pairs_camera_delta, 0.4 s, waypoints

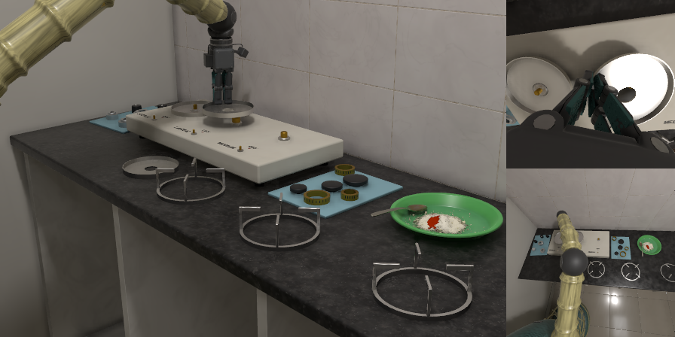R -89 -204 1971, 1 94 33, 28 32 -91, 5. Base. Camera 597, -2 -94 -34

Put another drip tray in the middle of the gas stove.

position x=+4 y=+1 z=+1 rotation rx=+0.0 ry=+0.4 rz=-0.3 grip=-5 | base forward=+1 left=+0 turn_left=+0.0
